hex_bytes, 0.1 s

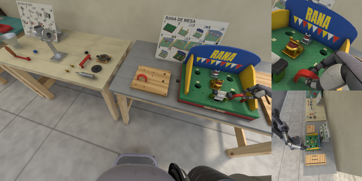R 567 472 306, -45 88 16, 29 -2 96, 8, tips 14 23 104, 14 48 106, 6 38 53, -8 36 47. Base. Camera 527, 0 82 58, 100 0 0

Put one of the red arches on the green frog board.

83E806789800800800C8C7FF7C380080086D7F280080081B7FF7FD812800800800
